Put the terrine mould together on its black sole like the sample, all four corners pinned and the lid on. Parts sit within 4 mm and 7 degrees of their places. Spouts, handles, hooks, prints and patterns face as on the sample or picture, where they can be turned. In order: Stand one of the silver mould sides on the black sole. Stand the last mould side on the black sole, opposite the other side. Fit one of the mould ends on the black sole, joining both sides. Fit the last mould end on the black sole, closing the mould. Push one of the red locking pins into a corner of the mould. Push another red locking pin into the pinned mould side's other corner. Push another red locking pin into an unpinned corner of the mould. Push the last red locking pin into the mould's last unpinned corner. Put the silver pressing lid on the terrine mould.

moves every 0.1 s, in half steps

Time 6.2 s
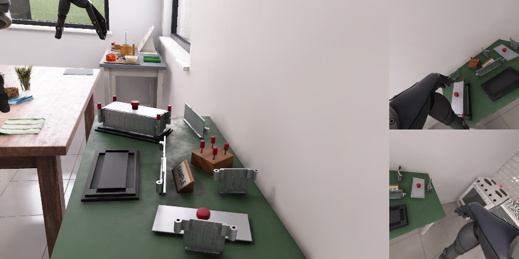C522 R420538364504599510577503436096t515488623i521606624m504606625r487607622l472604602e391476300 L421524469507600495401506484096t515512623i521394624m504394625r487393622l472396602e338515507

R498498499 L498498499
Re504514501
Re507534498
Re508546494
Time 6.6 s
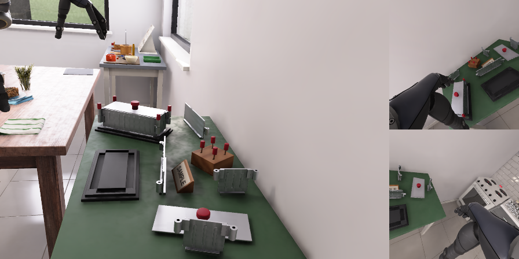C522 R420538364504599510577504436096t515488623i521606624m504606625r487607622l472604602e392479299 L421523469507600495401506484096t515512623i521394624m504394625r487393622l472396602e338515507

Re507540498
hold
L496500499
hold
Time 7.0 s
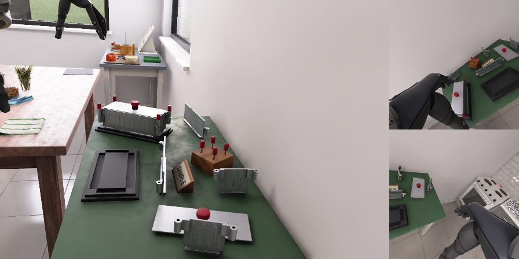C522 R421538364504599510577504436096t515488623i521606624m504606625r487607622l472604602e393484299 L421524469507600495401506484096t515512623i521394624m504394625r487393622l472396602e338515507

hold
hold
B501500500
B505502500
R498500499 B513504500
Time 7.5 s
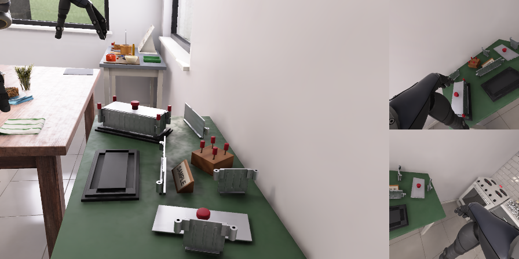C522 R421538364504599510577504436096t515488623i521606624m504606625r487607622l472604602e394484299 L422523469507600495402506484096t515512623i521394624m504394625r487393622l472396602e338515508

B523506500
B532509500
B539511500
B545513500
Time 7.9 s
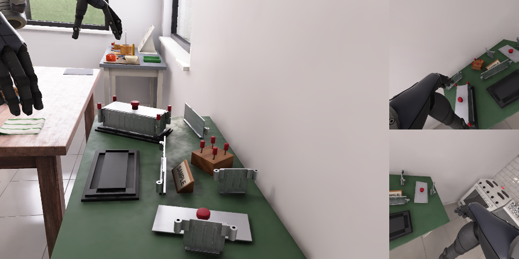C522 R430538369504599510577504436096t515488623i521606624m504606625r487607622l472604602e405484306 L431523474507600495402506484096t515512623i521394624m504394625r487393622l472396602e350515514

B549514501
B551514501
B552514500
B551515500
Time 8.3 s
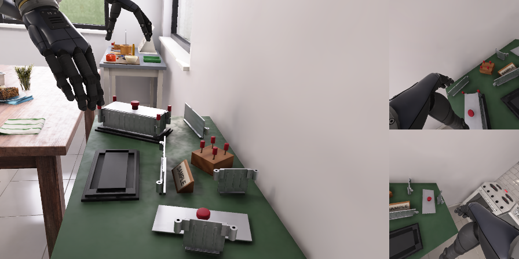C522 R453538382504599510577504436096t515488623i521606624m504606625r487607622l472604602e426484316 L454524486507600495402506484096t515512623i521394624m504394625r487393622l472396602e370515524

B549514500
B545513500
B540511500
B533509500
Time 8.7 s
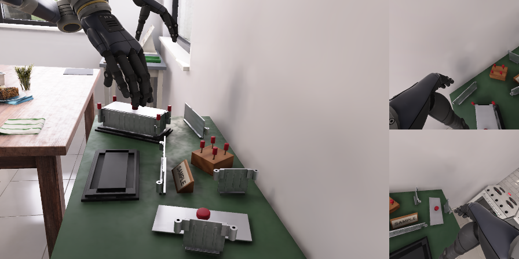C522 R472538392504599510577504436096t515488623i521606624m504606625r487607622l472604602e444484326 L473524497507600494402506484096t515512623i521394624m504394625r487393622l472396602e389515534

B525507500
B517505500
hold
hold
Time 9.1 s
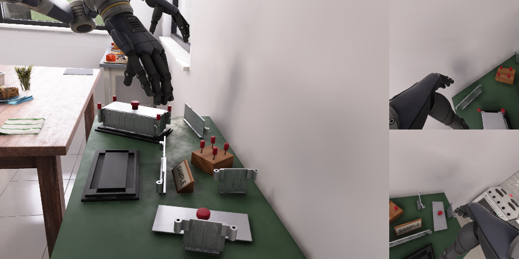C522 R480538396504599510577504436096t515488623i521606624m504606625r487607622l472604602e452484330 L480524500507600494402506484096t515512623i521394624m504394625r487393622l472396602e396515538

hold
hold
hold
hold
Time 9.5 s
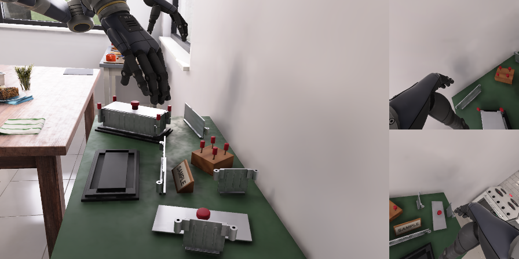C522 R478538395504599510577503436096t515488623i521606624m504606625r487607622l472604602e451484330 L479523500507600495402506484096t515512623i521394624m504394625r487393622l472396602e396515538

hold
hold
hold
hold
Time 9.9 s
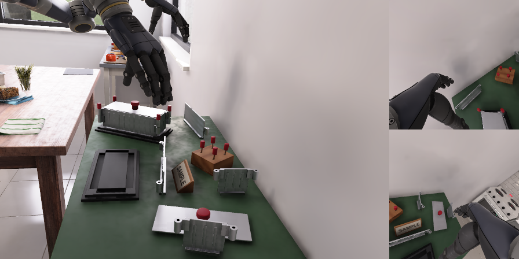C522 R479538395504599510577504436096t515488623i521606624m504606625r487607622l472604602e452484330 L480524500507600495402506484096t515512623i521394624m504394625r487393622l472396602e396515538

hold
hold
Li501500500m501500500r500516501l500505502
Li502500500r500543492l502529507
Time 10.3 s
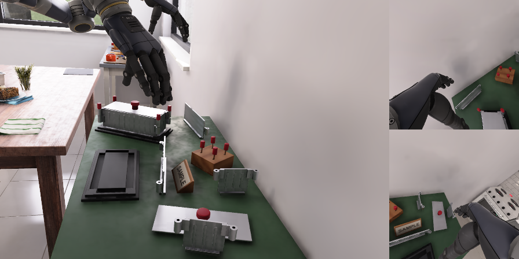C522 R479538395504599510577504436096t515488623i521606624m504606625r487607622l472604602e451484330 L480524500507600495402506484096t515512623i521394624m504394625r487396622l472397603e396515538

Lm502500500r502562465l506558491
Li502500500r503549448l507559463
Ll505534455
Lr501504479l501508466
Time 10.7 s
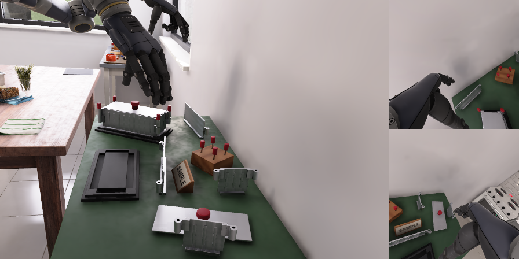C522 R479538395504599510577504436096t515488623i521606624m504606625r487607622l472604602e451484330 L480524500507600495402506484096t515512623i524395624m506394625r490461575l479462574e396515538

Ll500500489
Lr500499495l501500495
hold
Ri501500500m501500500r500484501l500495502 Lr500500498l500499498
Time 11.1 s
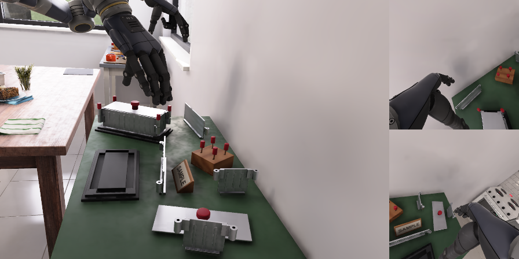C522 R479538395504599510577504436096t515488623i521606624m504606625r487607622l472604602e451484330 L480524500507600495402506484096t515512623i524395624m506394625r490460567l479462561e396515538

Ri502500500r500456492l502471507
Rm502500500r502438465l506442491
Ri502500500r503452448l507441463
Rr502478457l505466455
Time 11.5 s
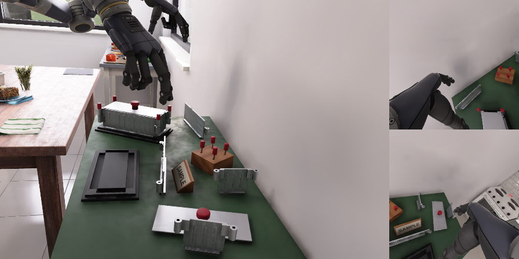C522 R479538395504599510577504436096t515488623i523605624m505606625r488550601l475558604e451484330 L480524500507600495402506484096t515512623i524395624m506394625r490460567l479461560e396515538

Rl501492466
Rr500500495l500500489
Rt500502501i500496501m500498500r500500496l500501495
R498494499t500510501i500486501m500489500
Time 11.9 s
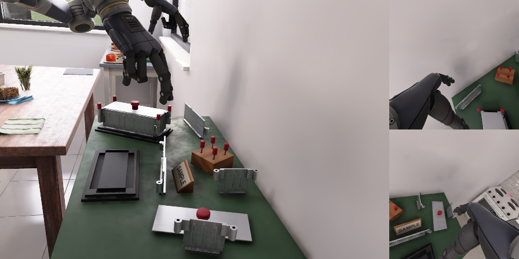C522 R479538395504599510577504436096t515488623i524604625m506606625r490540569l478538562e451484330 L480524500507600495402506484096t515512623i524395624m506394625r490460567l479461560e396515538

R498490499t500511501i500486501m500488500e497480501
R498490499t500513501i500489500m500488500
Rt500512500i500490500m500488500l501500500
Rt500512500i500489500m500488500
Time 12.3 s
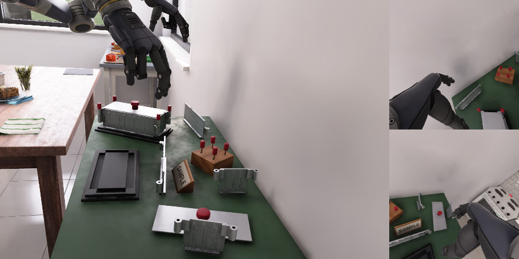C522 R479536395504599510577504436075t515501625i524590626m506593625r490540567l478539560e451481330 L480524500507600495402506484096t515512623i524395624m506394625r490460567l479461560e396515538

Rt500512500i500489500m500488500
Rt500512500i500489500m500488500
Rt500510500i500488500m500488500
R496498499t500509500i500487500m500488500
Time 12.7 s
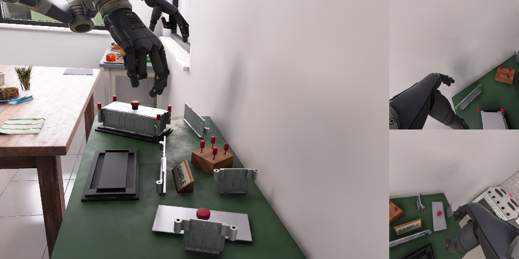C522 R479536395504599510577504436042t515517625i524573626m506575625r490540567l479539560e451481330 L480524500507600495402506484096t515512623i524395624m506394625r490460567l479461560e396515538

R494498498t500509500i500494500m500489500
Rt500510500i500495500m500495500
Rt500501499i500497499
Rt501511497i499492498m500494498r500501498l500500498
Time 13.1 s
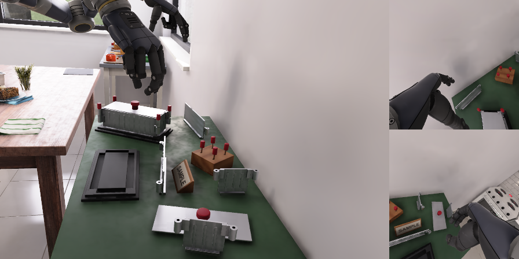C522 R479536395504599510577504436024t515527624i524565626m506566625r490540567l479539560e451481330 L480524500507600495402506484096t515512623i524395624m506394625r490460567l479461560e396515538

Rt500501500i500498500m500499500r500500499l500500499
Rt501511498i499496499m500495498r500500498l500500499
R499502502500498500500t501516495i499493498m500493497r500500497l500500497
R504506508502494501500t499498501i500503501m500501501r500500501l500500501e504516501
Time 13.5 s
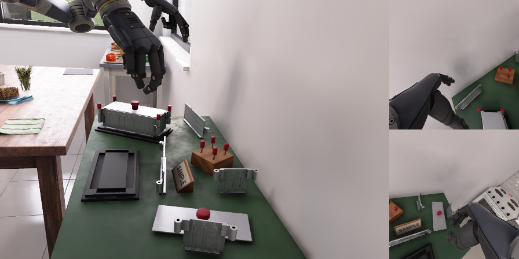C522 R479537395504599510577504437007t516537622i523559624m506561623r490540564l479539558e451481330 L480524500507600495402506484096t515512623i524395624m506394625r490460567l479461560e396515538

R509512518503488499500e508532503
R513516525503482497500r500500502l500500502e509542505
R515522530505478497500e507554504
R515526537505476497500e508570507 Le503500499
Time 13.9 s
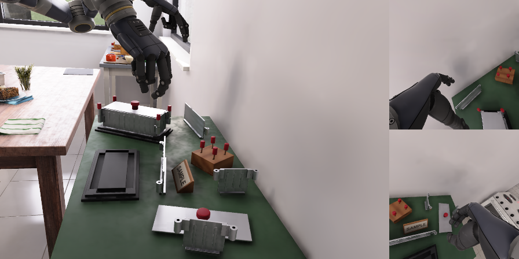C522 R482540401503599513585504447019t515530624i523564626m506564626r490540566l478539559e453490331 L480524500507600495402506484096t515512623i524395624m506394625r490460567l479461560e396515538

R516530539504472495500e504584512
R518532542503470492500e501586517
R517536544501470490500e496590520
R515538543499472489500e489596520
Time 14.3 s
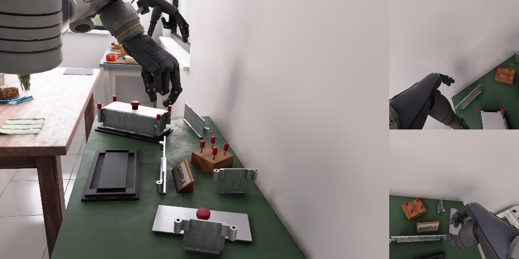C522 R486547410504599516594501467020t515529624i523564626m506564626r490540566l478539559e453509334 L480524500507600495402506484096t515512623i524395624m506394625r490460567l479461560e396515538

R513540538497472489500e481596525
R507542536495474490500e474596527
R504542533493476489500e469592530
R501542528491478489500e463584528
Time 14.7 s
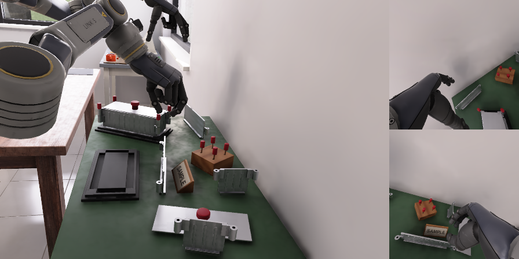C522 R488556418508599514599494484020t515529624i523564626m506564626r490540566l478539559e448529340 L480523500507600495402506484096t515512623i524395624m506394625r490460567l479461560e396515538

R497540522489480488500e460576527
R494538517489482490500e458566526
R491536514488484492500e461556523
R490530511490488492500e465546522
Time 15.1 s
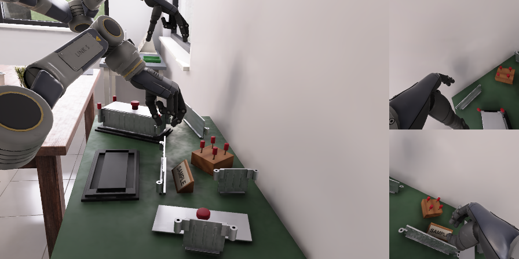C522 R488564422514599507599486499020t515529624i523564626m506564626r490540566l478539559e439544345 L480524500507600495402506484096t515512623i524395624m506394625r490460567l479461560e396515538

R491524508492490493500e471536518
R492518504493494496500e477526513
R495510503497496497500e484516509
R496504501498498499500
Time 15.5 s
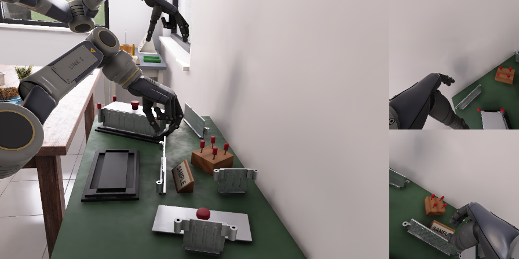C522 R487570424518598502598482507020t515529624i523564626m506564626r490540566l478539559e433550348 L480523500507600495402506484096t515512623i524395624m506394625r490460567l479461560e396515538

hold
hold
R499500497
R499508497
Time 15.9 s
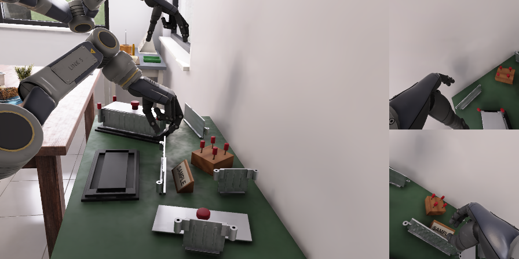C522 R487570424517598501598482508020t515529624i523564626m506564626r490540566l478539559e433550348 L480524500507600495402506484096t515512623i524395624m506394625r490460567l479461560e396515538

R499520497
R501538498
R501552498501500498500
R499556497
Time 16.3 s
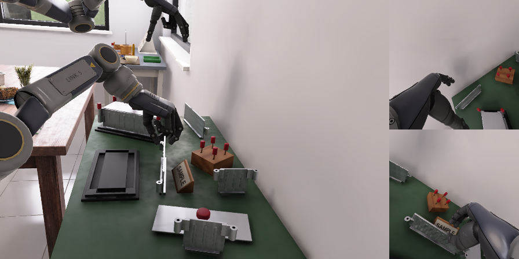C522 R487579424518598501598482508020t515529624i523564626m506564626r490540566l478539559e429553348 L480524500507600495402506484096t515512623i524395624m506394625r490460567l479461560e396515538

R498550499t500505500i500494500m500495500e480510496
R498542499t500506500i500493500m500494500e489506496
R499536497t500506500i500493500m500494500e490506499
R498526499t500505500i500493500m500494500
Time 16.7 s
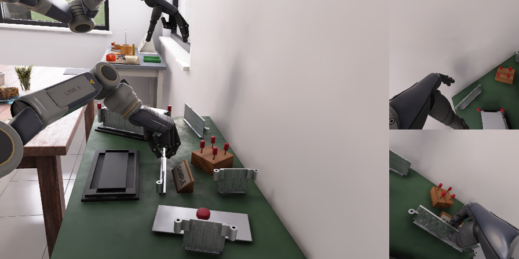C522 R487588424518598501598482508009t515534625i524558626m506559626r490540566l478539559e425555347 L480524500507600495402506484096t515512623i524395624m506394625r490460567l479461560e396515538

R498514499t500505500i500493500m500494500
R499506497t500505500i500494499m500494500
Rt500505500m500495500
Rt501506498i499494498m500497498l501500500
Rt501512495i498492497m500495496r500500498l501500498
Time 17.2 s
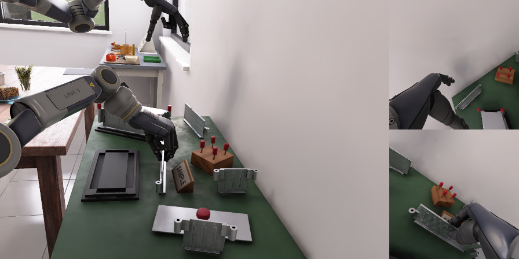C522 R487590424518598501598482508000t515538625i524553626m506553627r490540566l478539559e425555347 L480524500507600495402506484096t515512623i524395624m506394625r490460567l479461560e396515538

Rt502517493i497490496m499493495r500500497
R498498499r500500497l501500497
R498490499t502516494r500500497
R498476499r500500497l501500498
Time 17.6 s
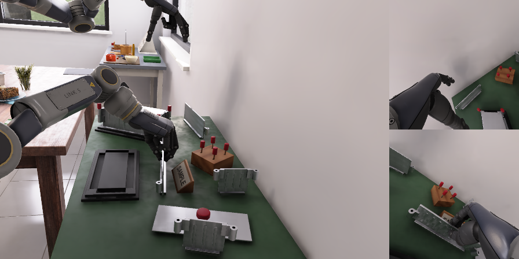C522 R487590424518598501598482508000t515539624i524552626m505553625r490540563l479539557e425555347 L480524500507600495402506484096t515512623i524395624m506394625r490460567l479461560e396515538

R499454497r500500497l500500498
R498438499
R498442499r500501497l500500498e527482503
R498456499e523484501
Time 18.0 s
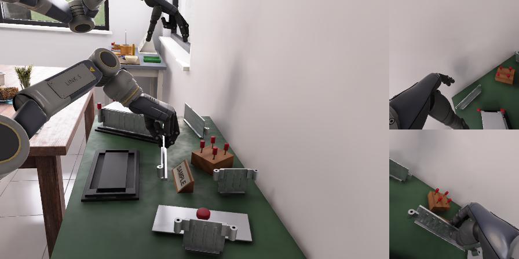C522 R487579424518598501598482508000t514539624i523552626m505553625r490540560l479539554e429553348 L480523500507600495402506484096t515512623i524395624m506394625r490460567l479461560e396515538

R498476499r500501498l500501498e513492500
hold
Rr500501498
hold
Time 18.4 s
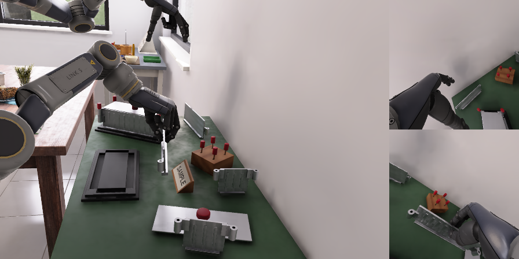C522 R487576424518598501598482508000t514539624i523552626m505553625r490541557l478540552e430552348 L480524500507600495402506484096t515512623i524395624m506394625r490460567l479461560e396515538

R497496497l500501499
R489496496r499501499
R476496496
R455496496499498502500
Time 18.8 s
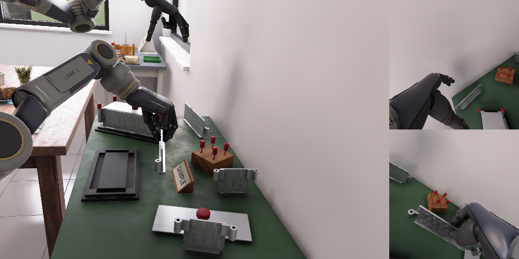C522 R485576423518598501598482508000t514539624i523552626m505553625r490542556l478541551e429553347 L480524500507600495402506484096t515512623i524395624m506394625r490460567l479461560e396515538

R434496495501496503500e473514491
R414498492501496503500e464518488
R402500490501496504500e460518489
R399504492499496504500e460516489
